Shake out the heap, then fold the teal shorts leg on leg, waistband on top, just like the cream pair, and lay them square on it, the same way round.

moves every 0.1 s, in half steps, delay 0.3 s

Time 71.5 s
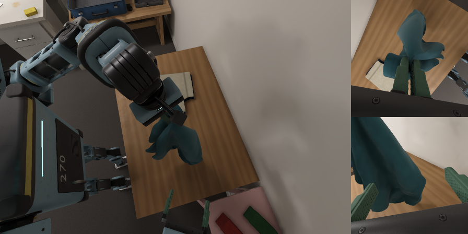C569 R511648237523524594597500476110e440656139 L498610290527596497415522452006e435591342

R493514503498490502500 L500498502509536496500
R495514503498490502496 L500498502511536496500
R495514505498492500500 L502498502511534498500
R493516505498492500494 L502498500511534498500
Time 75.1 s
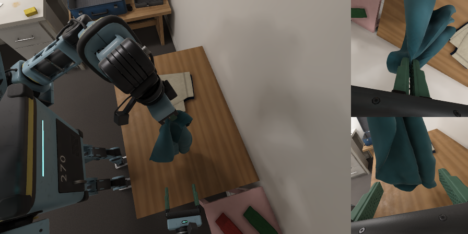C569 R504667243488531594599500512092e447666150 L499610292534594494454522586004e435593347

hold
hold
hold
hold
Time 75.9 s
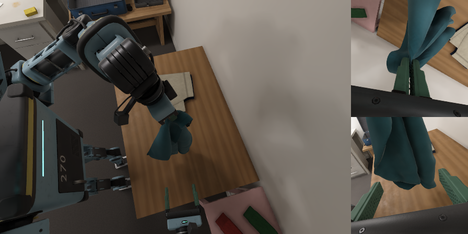C569 R504667243488531594599500512092e447666150 L499610292534594494454522586004e435593347

hold
hold
hold
hold
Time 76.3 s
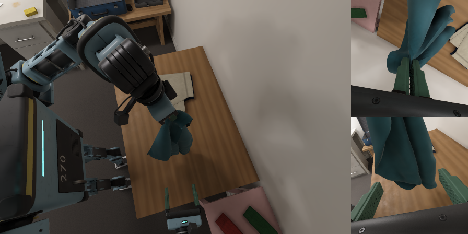C569 R504667243488531594599500512092e447666150 L499610292534594494454522586004e435593347

hold
hold
hold
hold
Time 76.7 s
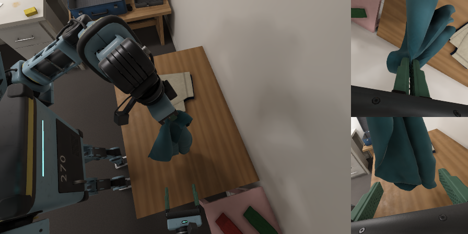C569 R504667243488531594599500512092e447666150 L499610292534594494454522586004e435593347

hold
hold
hold
hold
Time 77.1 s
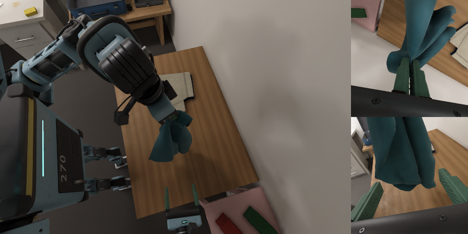C569 R504667243488531594599500512092e447666150 L499610292534594494454522586004e435593347

hold
hold
hold
hold
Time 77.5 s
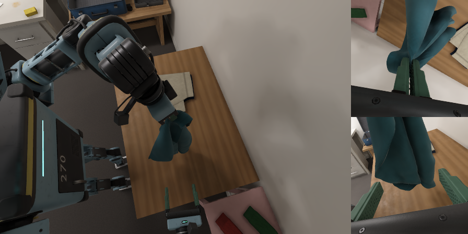C569 R504667243488531594599500512092e447666150 L499610292534594494454522586004e435593347

hold
hold
hold
hold
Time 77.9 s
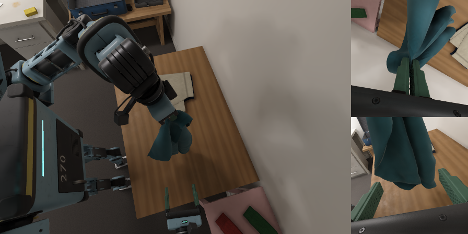C569 R504667243488531594599500512092e447666150 L499610292534594494454522586004e435593347

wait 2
R498490510503498505494 L500498498500506500500
R496482522508496510486 L500498498500514500500
R493474533511492515500 L500500500500520500500
R492470537515490517492 L500500502500522500500
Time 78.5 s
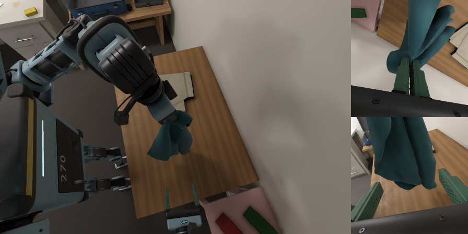C569 R504666243488531594599500513092e447666151 L499610292534594494454522586004e435593347

R491466541517490518500 L498498500500524500500
R491464543516490520492 L498498498500528500500
R491462545516490520500 L500498498500528500500
R493462545518490520491 L500498500500528500500
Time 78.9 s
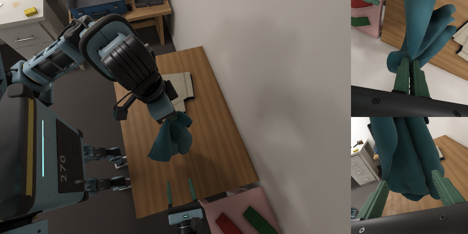C569 R503660250479520596598510519069e452669158 L499610292532594489468522592004e435594348

R493462545518488522500 L500498500500528498500
R493462543518488522493 L500500502500526498500
R494464540516490520500e515506538 L498498500500526500500
R493468535515492517495 L498498500500524500500
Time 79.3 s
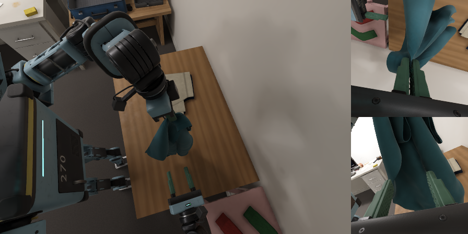C569 R501651261468501595592524531052e456672168 L499610292529594482491522597004e436596349

R493472531513492515500 L498498500500520500500
R495480525510494512500 L500500500500516500500
R499488514505498505500
hold
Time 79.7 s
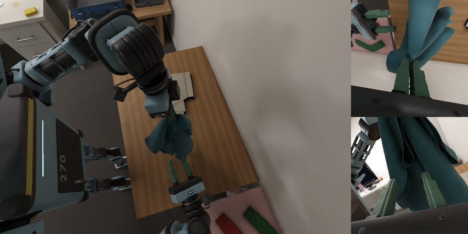C569 R499645268463488592586531539040e459674176 L499610292526594477506522597004e436597349

hold
hold
hold
hold
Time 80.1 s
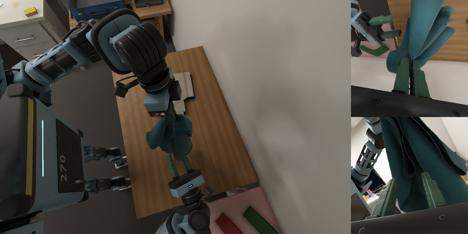C569 R499642271461483591584533542040e460675178 L499610292524594476511522597004e436598349

hold
hold
hold
hold
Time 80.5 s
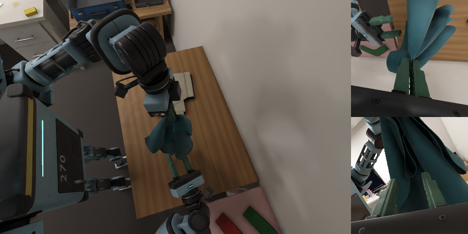C569 R499642271461483591585533542040e460675178 L499610292524594476511522597004e436598349

hold
hold
hold
hold
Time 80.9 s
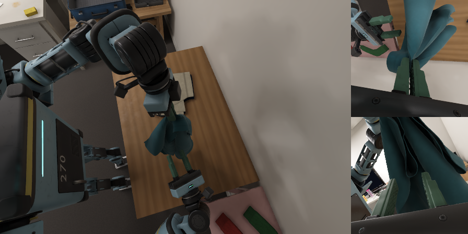C569 R499642271461483591585533542040e460675178 L499610292524594476511522597004e436598349

hold
hold
hold
hold
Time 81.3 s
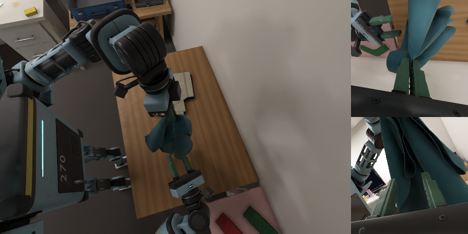C569 R499642271461483591585533542040e460675178 L499610292524594476511522597004e436598349

hold
hold
hold
hold
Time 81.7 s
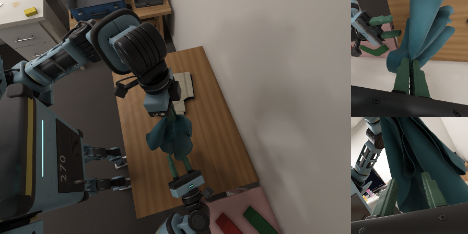C569 R499642271461483591585533542040e460675178 L499610292524594476511522597004e436598349

hold
hold
hold
hold
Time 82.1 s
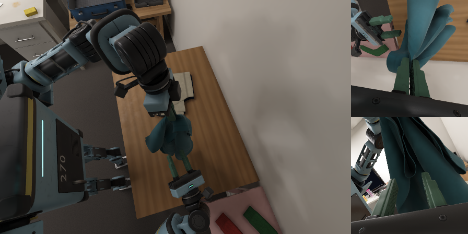C569 R499642271461483591585533542040e460675178 L499610292524594476511522597004e436598349

hold
hold
hold
hold
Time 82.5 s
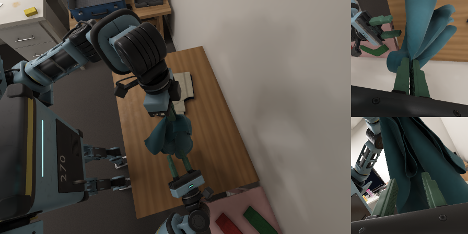C569 R499642271461483591585533542040e460675178 L499610292524594476511522597004e436598349

hold
hold
hold
hold
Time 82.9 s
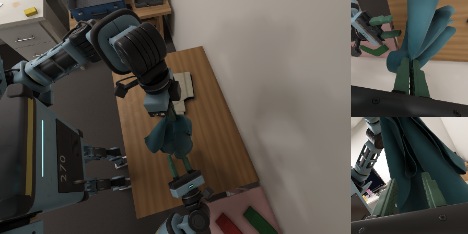C569 R499642271461483591585533542040e460675178 L499610292524594476511522597004e436598349

hold
hold
hold
hold
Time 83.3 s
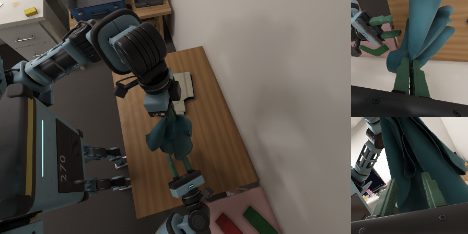C569 R499642271461483591585533542040e460675178 L499610292524594476511522597004e436598349

hold
hold
hold
hold
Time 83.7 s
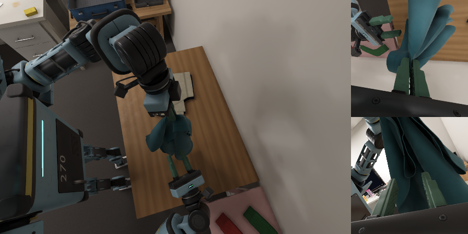C569 R499642271461483591585533542040e460675178 L499610292524594476511522597004e436598349

hold
hold
hold
hold
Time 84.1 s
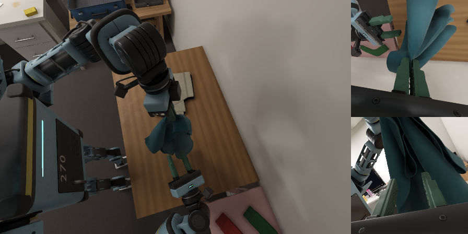C569 R499642271461483591585533542040e460675178 L499610292524594476511522597004e436598349

hold
hold
hold
hold
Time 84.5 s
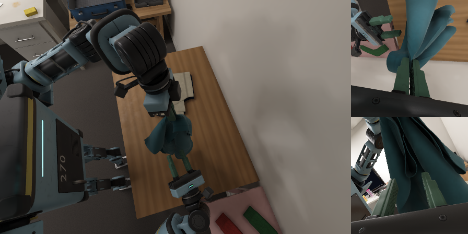C569 R499642271461483591585533542040e460675178 L499610292524594476511522597004e436598349

hold
R496496511
R491494523
R487492534
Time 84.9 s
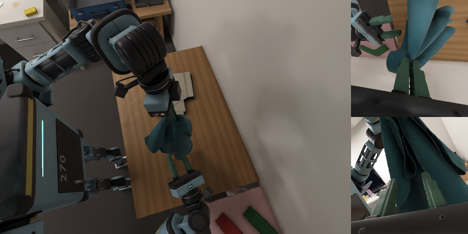C569 R499642271461483591585533542040e460675178 L499610292524594476511522597004e436598349

R486492540
R485490542
R486490540
R487492534
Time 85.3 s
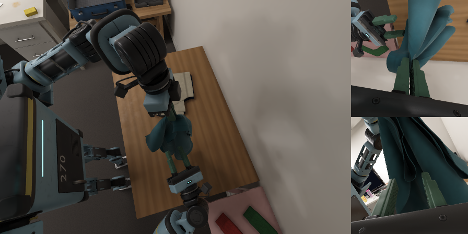C569 R497641276461483591585533542040e460675182 L499610292524594476511522597004e436598349

R490494527e506496509
R495496515500500500497
R499498504500500500496
hold
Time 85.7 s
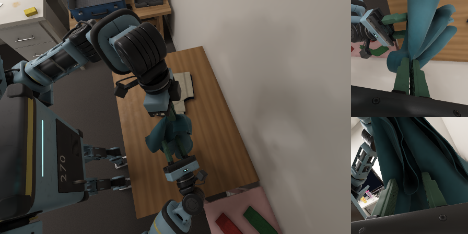C569 R494639285461483591584533542040e462675186 L499610292524594476511522597004e436598349

R500500500500500500490
R498500500500500500490
R498500500500500500490
R500500498500500500490
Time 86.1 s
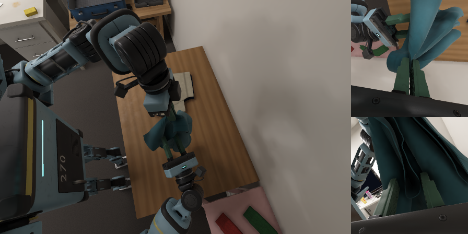C569 R494639286461483591584533542026e462675186 L499610292524594476511522597004e436598349

R500500498500500500492
R500500500500500500492
R500500502500500500494
hold
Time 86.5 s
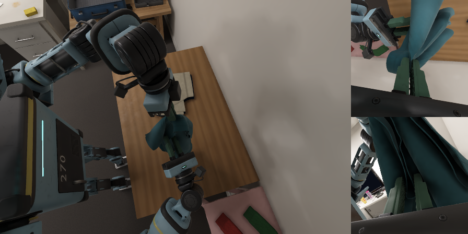C569 R494639286461483591584533542011e462675185 L499610292524594476511522597004e436598349

R500500500
hold
hold
hold
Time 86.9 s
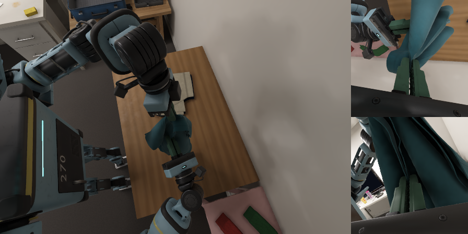C569 R494639286461483591584533542004e462675186 L499610292524594476511522597004e436598349

hold
hold
hold
hold
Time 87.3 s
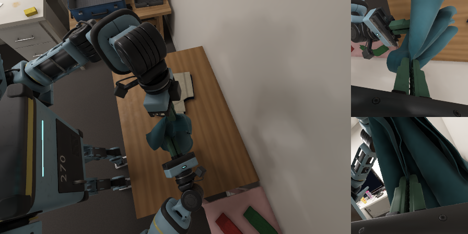C569 R494639286461483591584533542004e462675186 L499610292524594476511522597004e436598349

hold
hold
hold
hold
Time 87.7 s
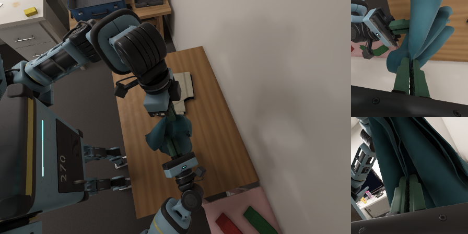C569 R494639286461483591584533542004e462675186 L499610292524594476511522597004e436598349

hold
hold
hold
hold
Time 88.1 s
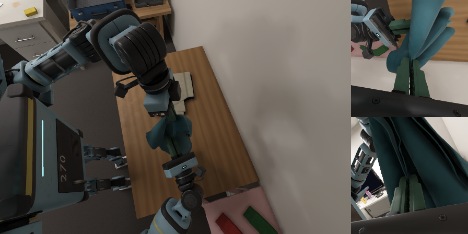C569 R494639286461483591584533542004e462675186 L499610292524594476511522597004e436598349

hold
hold
hold
hold
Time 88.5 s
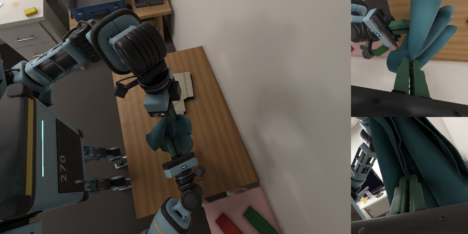C569 R494639286461483591584533542004e462675186 L499610292524594476511522597004e436598349

hold
hold
hold
hold
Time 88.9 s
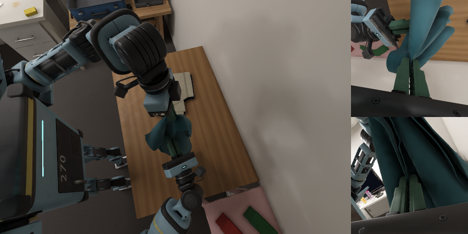C569 R494639286461483591584533542004e462675186 L499610292524594476511522597004e436598349

hold
hold
hold
hold
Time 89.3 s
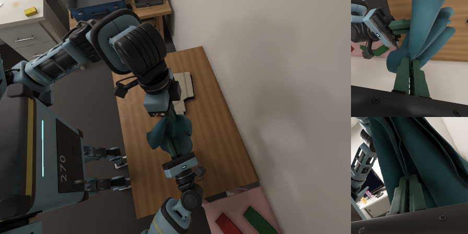C569 R494639286461483591584533542004e462675186 L499610292524594476511522597004e436598349

hold
hold
hold
hold
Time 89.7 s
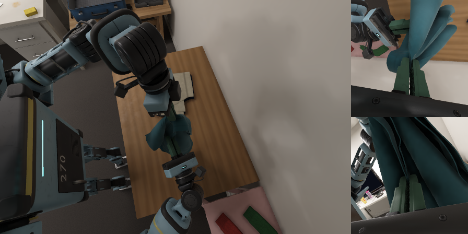C569 R494639286461483591584533542004e462675186 L499610292524594476511522597004e436598349

hold
hold
hold
hold
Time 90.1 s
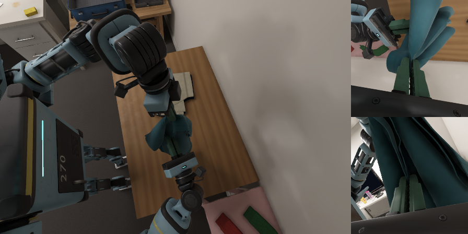C569 R494639286461483591584533542004e462675186 L499610292524594476511522597004e436598349

hold
hold
hold
hold
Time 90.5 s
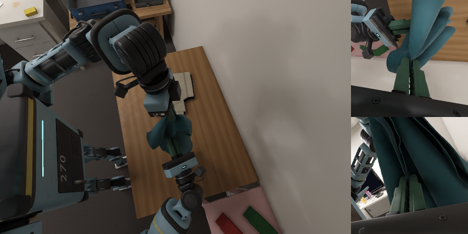C569 R494639286461483591584533542004e462675186 L499610292524594476511522597004e436598349

hold
hold
hold
hold
